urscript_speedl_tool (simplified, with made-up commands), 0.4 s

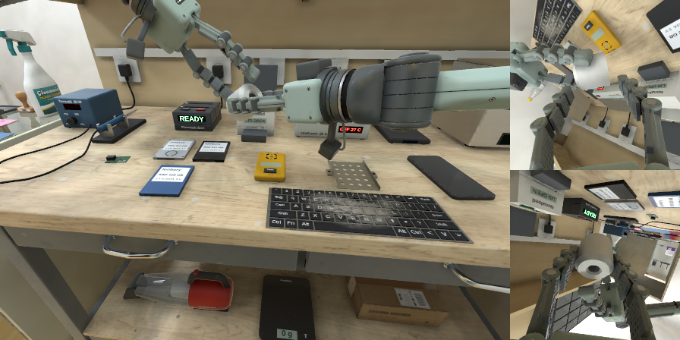R -8 107 418, -68 21 70, -72 0 -70, 53. L -33 79 440, 71 70 5, -58 55 60, 72. Camera 245, 0 51 86, 100 0 0

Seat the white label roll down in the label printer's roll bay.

right: speedl(in_tool([0.000, 0.000, 0.000, 0.00, 0.00, 0.00]), a=5)
right: rq_move(145)
left: speedl(in_tool([0.000, 0.000, 0.000, 0.00, 0.00, 0.00]), a=5)
left: rq_move(154)
